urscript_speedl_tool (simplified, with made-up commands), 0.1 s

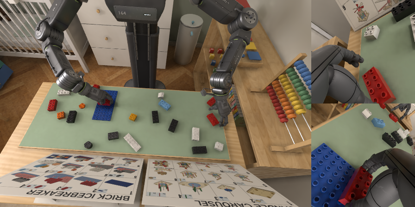R -257 650 399, 0 100 0, 100 0 -7, 57, tips 13 6 105, 19 76 105, 5 75 105, -9 35 47, -18 35 43. L 326 649 313, 0 100 0, -40 0 92, 81, tips 13 11 103, 20 -89 104, 5 -90 105, -8 -34 56, -18 -32 50. Base. Camera 700, 2 86 51, 100 -3 0

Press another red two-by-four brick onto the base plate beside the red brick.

right: speedl(in_tool([0.000, 0.000, 0.000, 0.00, 0.00, 0.00]), a=5)
right: rq_move(120)
right: set_thumb([0.000, 0.000, 0.000])
right: set_index([0.000, 0.000, 0.000])
right: set_middle([0.000, 0.000, 0.000])
right: set_ring([0.000, 0.000, 0.000])
right: set_little([0.000, 0.000, 0.000])
left: speedl(in_tool([0.000, 0.000, 0.000, 0.00, 0.00, 0.00]), a=5)
left: rq_move(0)
left: set_thumb([0.000, 0.000, 0.000])
left: set_index([0.000, 0.000, 0.000])
left: set_middle([0.000, 0.000, 0.000])
left: set_ring([0.000, 0.000, 0.000])
left: set_little([0.000, 0.000, 0.000])
set_base([0.000, 0.000, 0.00])
